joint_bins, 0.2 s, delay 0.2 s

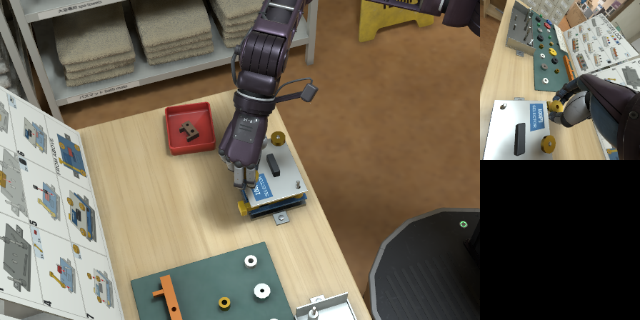R joints 95 43 -88 97 91 -58 5, 547 -82 949, 1 0 -100, 65 76 1, 18, tips 12 23 104, 20 53 106, 6 54 105, -8 34 48, -18 34 43. Torso joints 570. Base. Camera 766 552 1923, -18 -56 -81, -94 34 -3

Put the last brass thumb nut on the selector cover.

125 133 128 142 128 131 125 10 128 128 128 128 128 128 128 128 128 128 128 128 128 128 128 129 128 128 128
